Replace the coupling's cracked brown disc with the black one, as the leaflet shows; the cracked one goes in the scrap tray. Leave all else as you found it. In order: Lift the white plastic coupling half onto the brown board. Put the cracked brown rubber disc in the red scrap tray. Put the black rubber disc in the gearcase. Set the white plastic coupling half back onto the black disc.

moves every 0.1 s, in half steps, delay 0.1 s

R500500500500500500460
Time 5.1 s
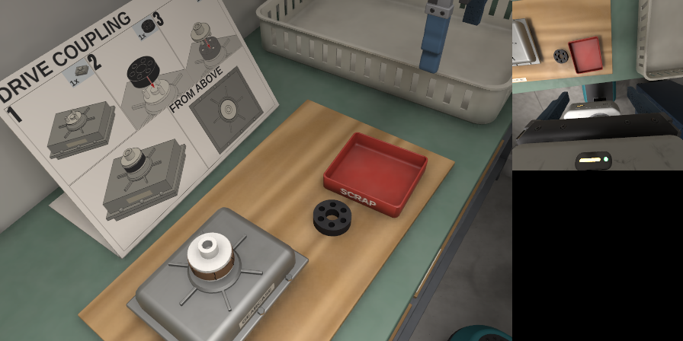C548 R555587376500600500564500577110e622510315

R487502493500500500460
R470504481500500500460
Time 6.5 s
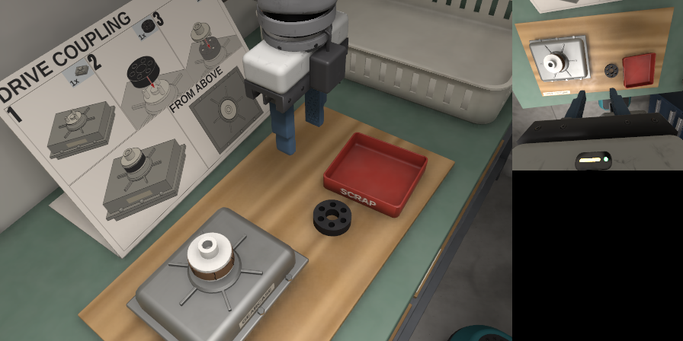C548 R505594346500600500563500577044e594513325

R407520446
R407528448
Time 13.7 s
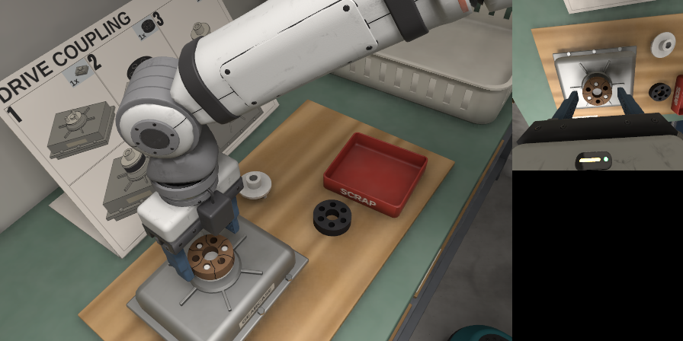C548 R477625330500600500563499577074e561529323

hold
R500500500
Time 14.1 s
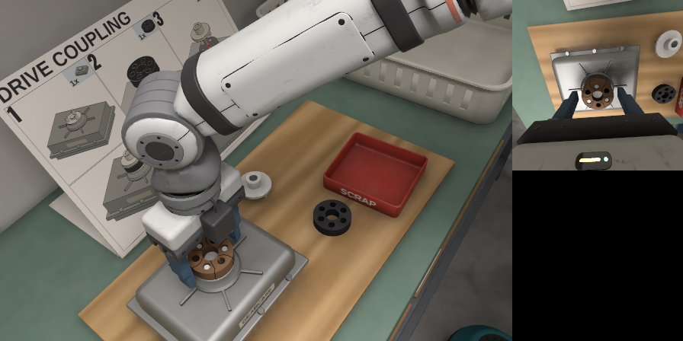C548 R477628330500600500563500577074e560529323

R502498500500500500480
hold
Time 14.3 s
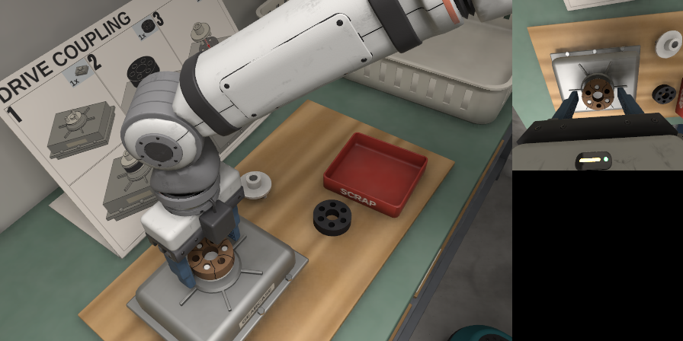C548 R477628330500600500563500577074e560529323

hold
R500500500
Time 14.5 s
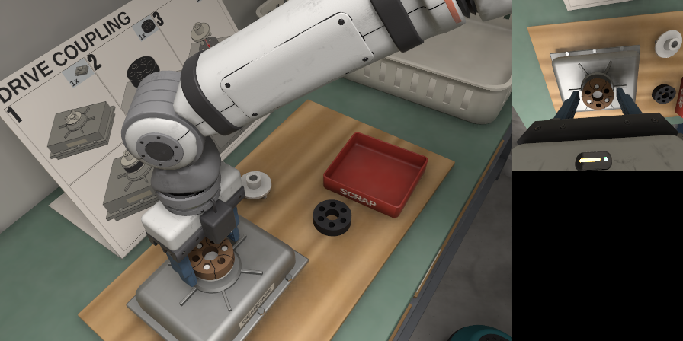C548 R477628330500600500563500577065e560529323

hold
hold
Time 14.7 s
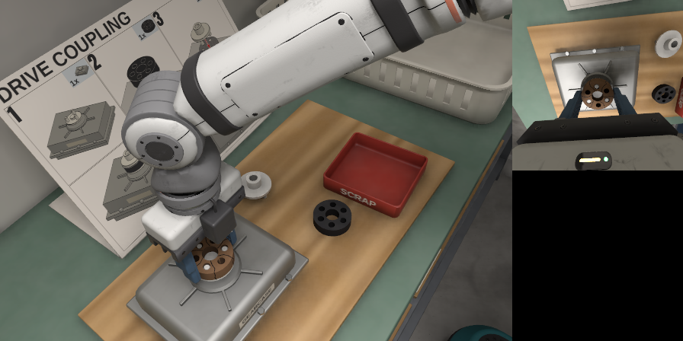C548 R477628330500600500563500577057e560529323

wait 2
R500478500
R502456502
R516442512
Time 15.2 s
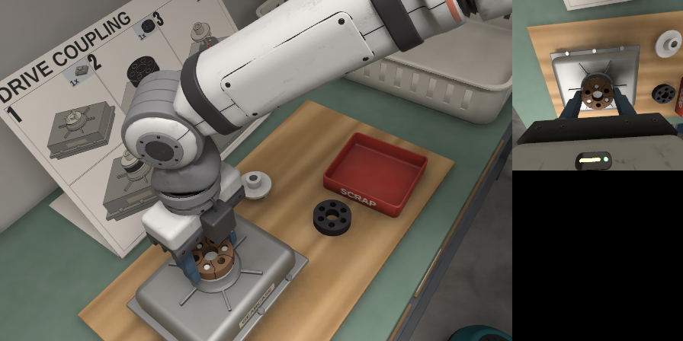C548 R477627330500600500563500577057e560529323

R533446526
R560464545
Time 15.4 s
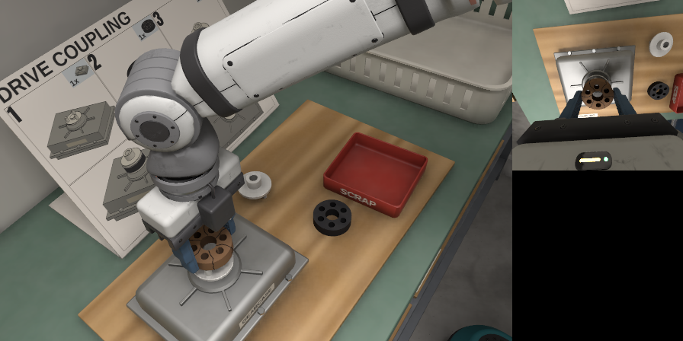C548 R478621330500600500563500577057e563527323

R579482557
R590496566
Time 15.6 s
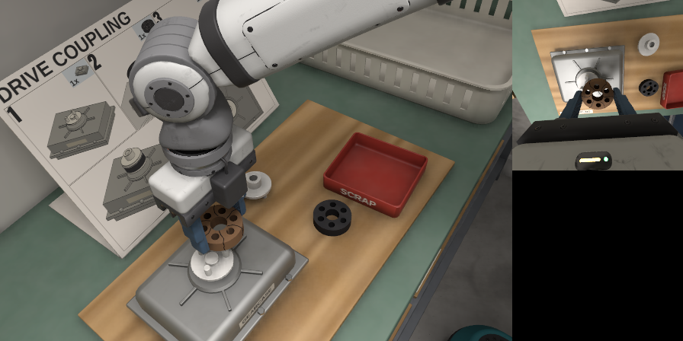C548 R483616335500600500563500577057e569524324

R590498568
R590500568
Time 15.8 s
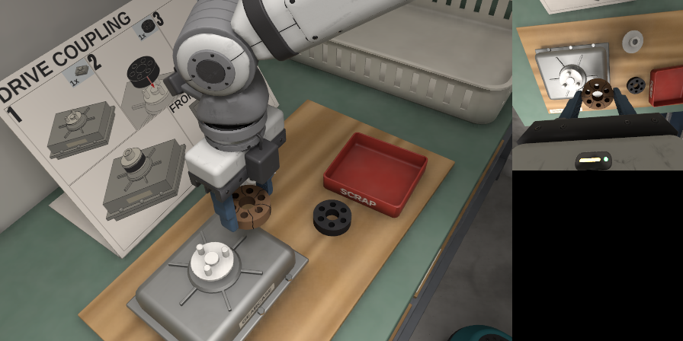C548 R492616341500600500563500577057e575520326

R590498568
R590498568
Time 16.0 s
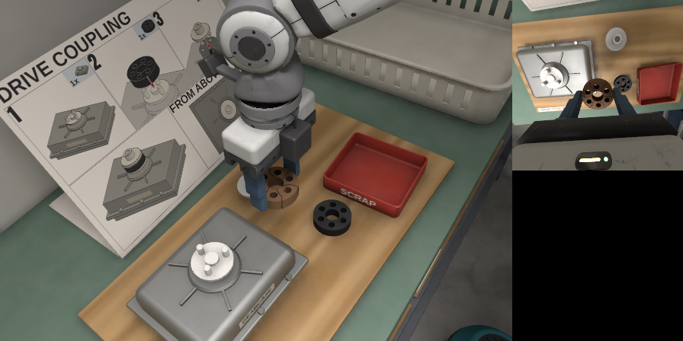C548 R501616348500600500563500577057e582517328

R590500568
R590506566
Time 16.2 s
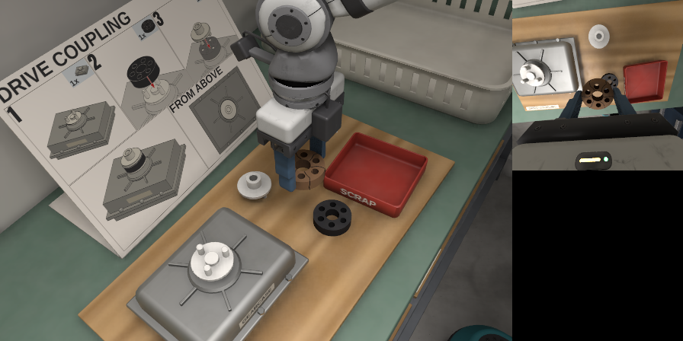C548 R508616354500600500563500577057e588515329

R590512566
R586526565
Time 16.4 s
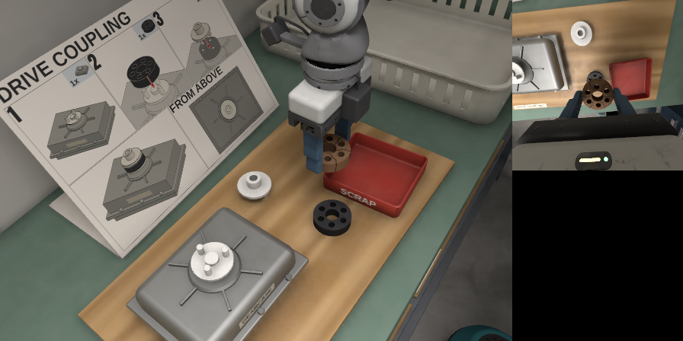C548 R519617362500600500563500577057e594514329

R580542561
R564564549
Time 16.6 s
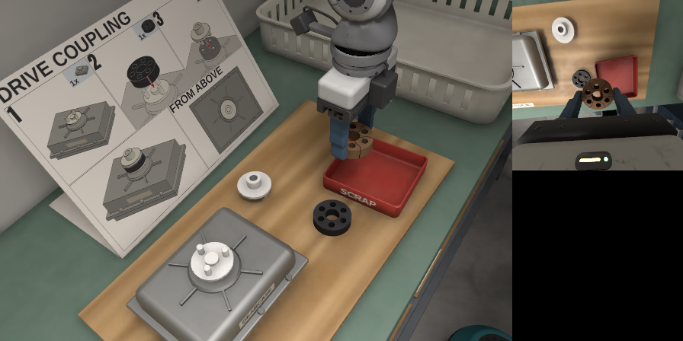C548 R526618368500600500563500577057e597513330

R546576535
R526572519
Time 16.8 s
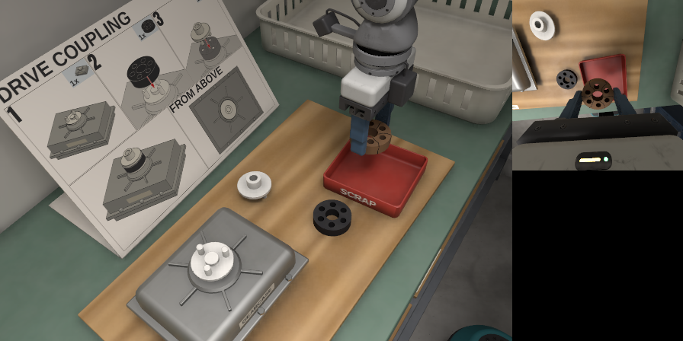C548 R535625375500600500563500577057e598513332

R511556509
R502530502
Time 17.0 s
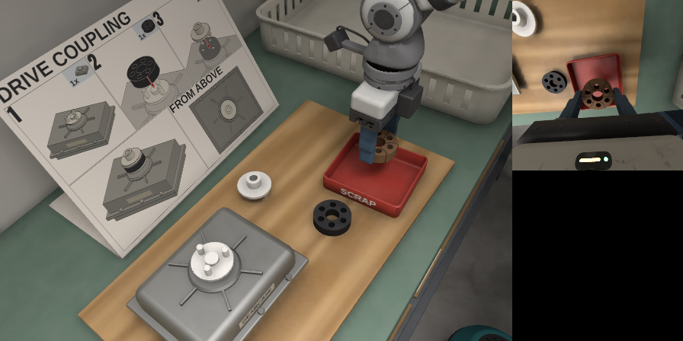C548 R538632377500600500563500577057e595514335

hold
hold
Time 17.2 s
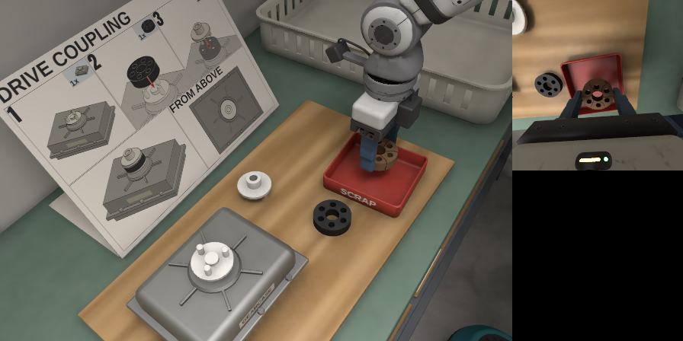C548 R539636377500600500563500577057e593515337

hold
hold
R500516498
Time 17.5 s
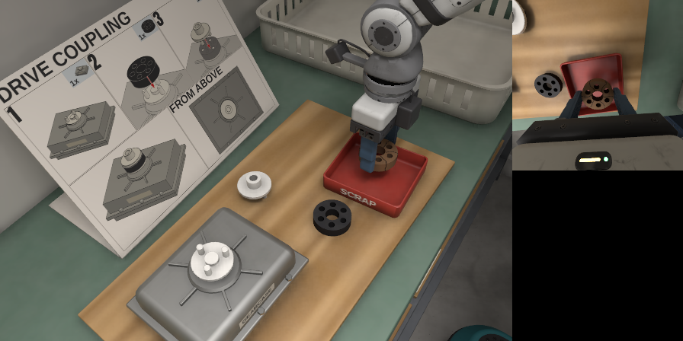C548 R538636377500600500563500577057e593515337

R498532496
R498544496
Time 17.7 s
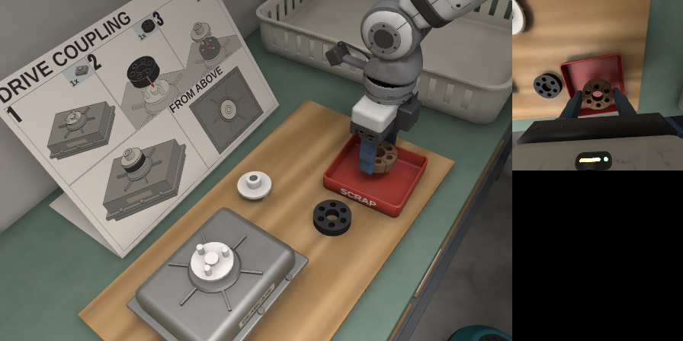C548 R539638377500600500563500577057e593515337

R496542496
R500534496
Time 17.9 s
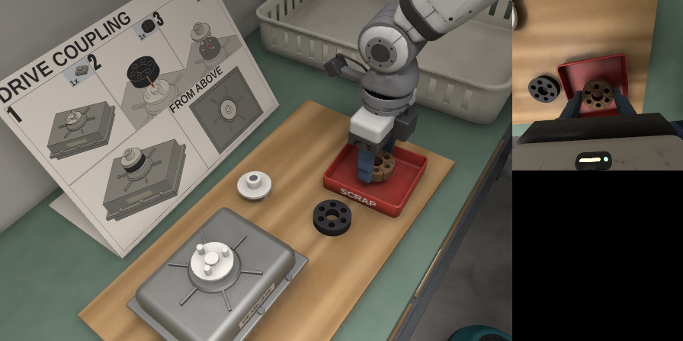C548 R538643377500600500563500577057e590516339

R500524498
R500512500
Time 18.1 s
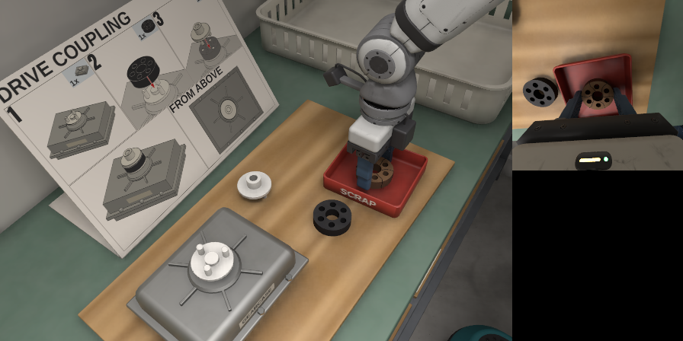C548 R538646376500600500563500577057e588518341

hold
hold
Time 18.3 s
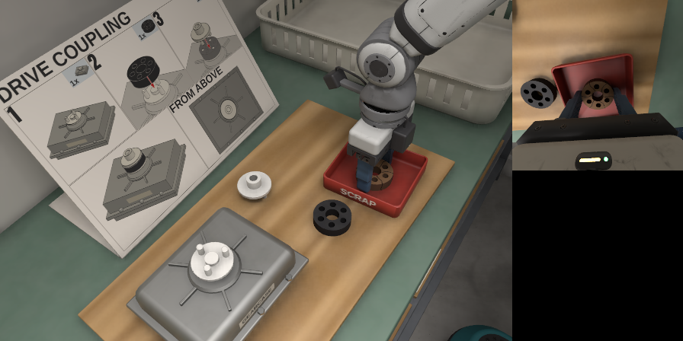C548 R538647376500600500563500577057e587518341

R500500500500500500517
hold
R500498500
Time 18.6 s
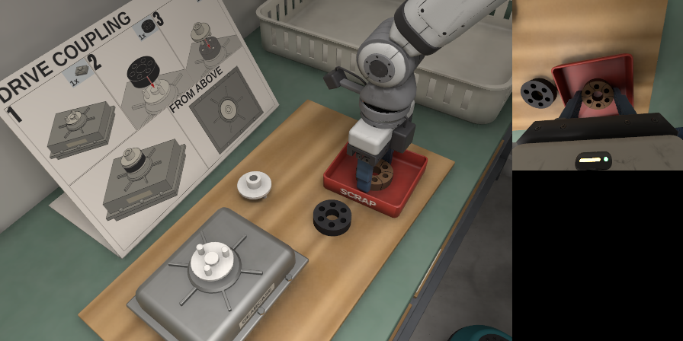C548 R538647376500600500563500577061e587518341

R500492500
R500474500
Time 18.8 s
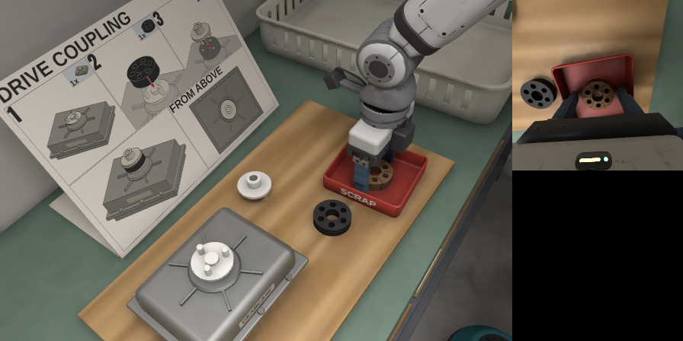C548 R538647376500600500563500577074e587518341

R500456500500502500500
R496450496500510500500
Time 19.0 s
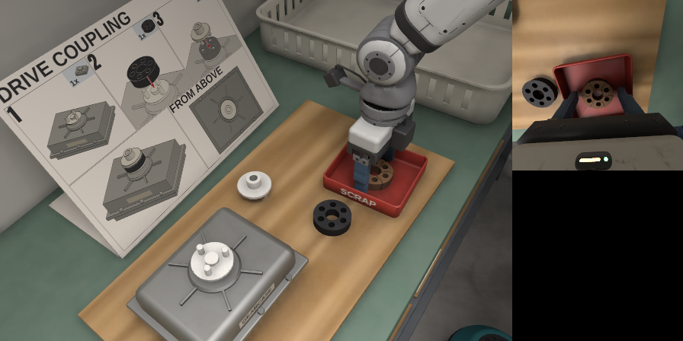C548 R538645376500600500563500577074e588517340

R491456491500520500500
R482470482500530500500
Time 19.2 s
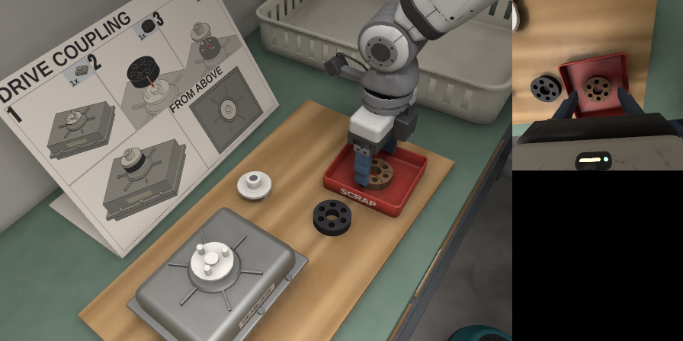C548 R538640376500600500565500576074e591516338

R477482476500536500500
R473492473500540500500
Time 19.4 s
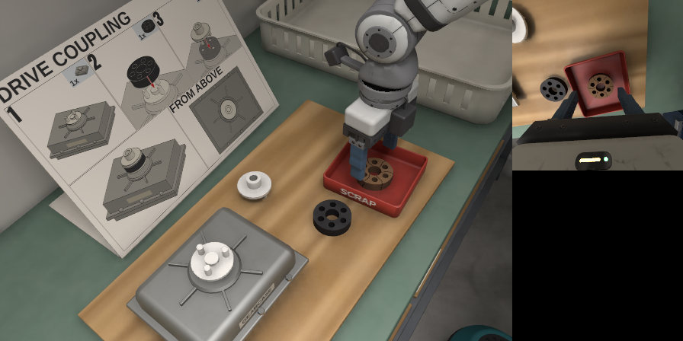C548 R537637375500600500570500571074e592515336

R471496471500540500500
R471498471500540500500
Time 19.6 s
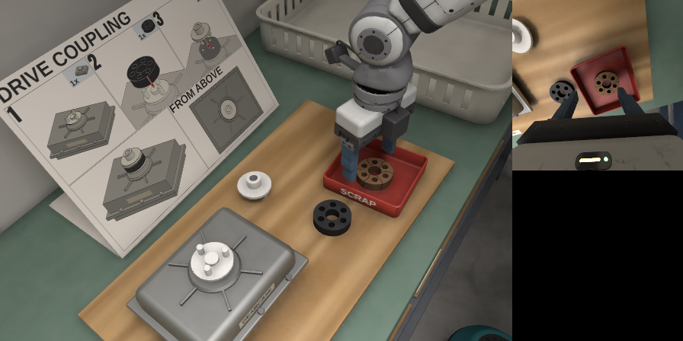C548 R533635372500600501581500558074e592515335

R471500471498540500500
R471500471498540502500
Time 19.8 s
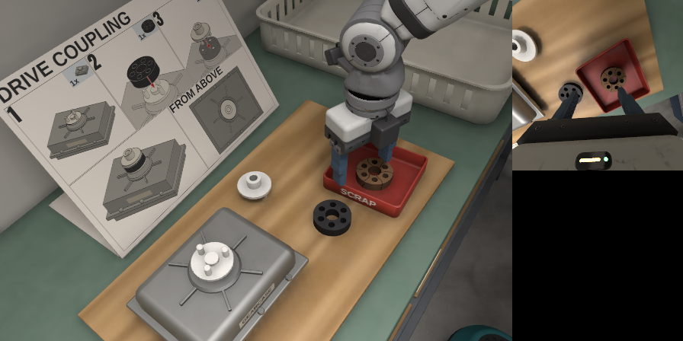C548 R530635369500600501589499546074e590515334

R471500471500540502500
R471500471500540500500
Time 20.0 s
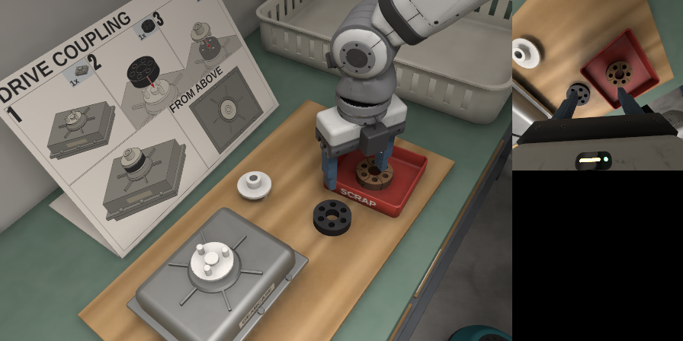C548 R528635367501600500593500536074e589516334

R471504471500538500500
R471508473500538500500
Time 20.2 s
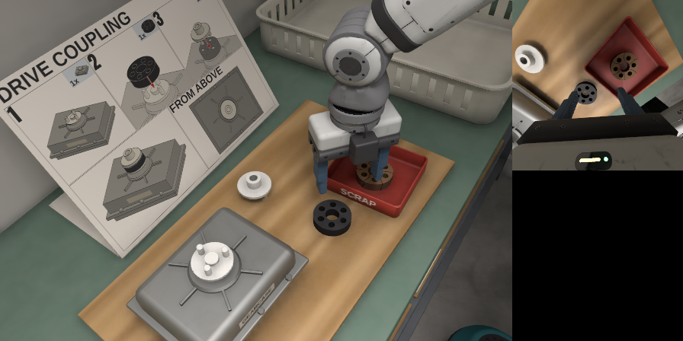C548 R525635363500600500598500519074e588516333

R475512473500538500500
R480520480500536500500
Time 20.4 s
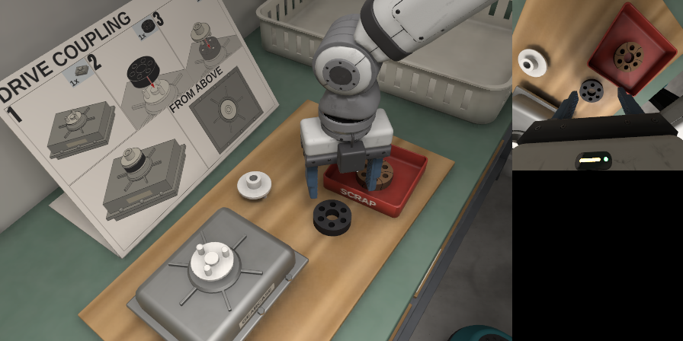C548 R522636360500600500600500506074e586517332

R486526487500532502500
R493520495500520502500
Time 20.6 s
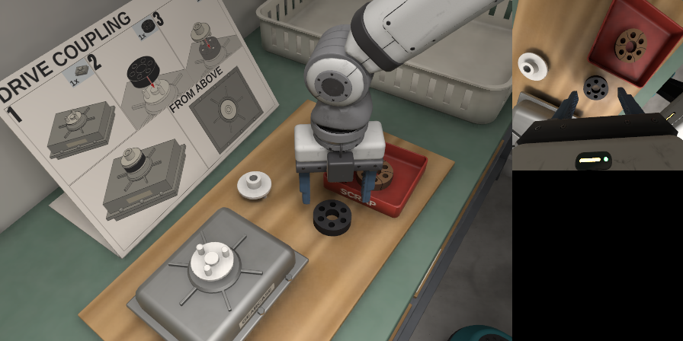C548 R519638358501600501600500493074e583517332

hold
hold
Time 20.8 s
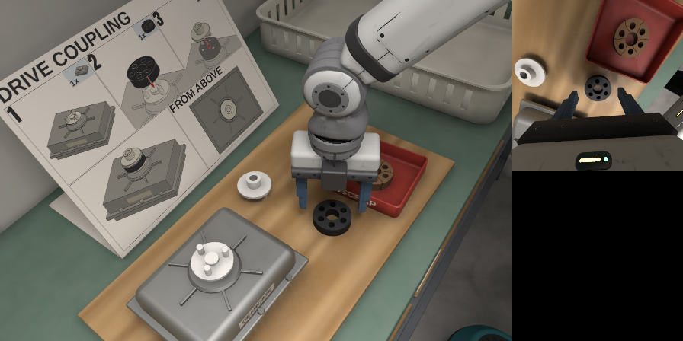C548 R519640357500600501599500484074e582518333

hold
R502518498
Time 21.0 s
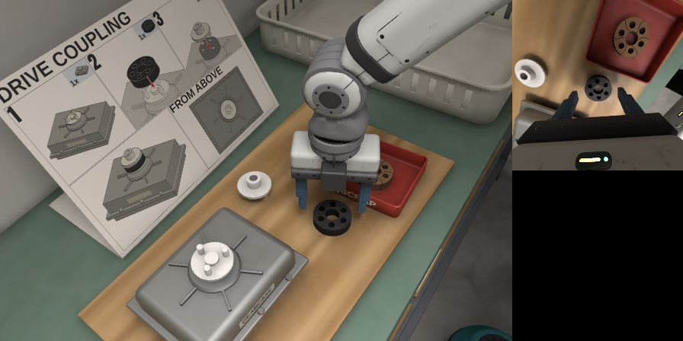C548 R519640357500600501599500484074e581518333

R504538498
R504544498
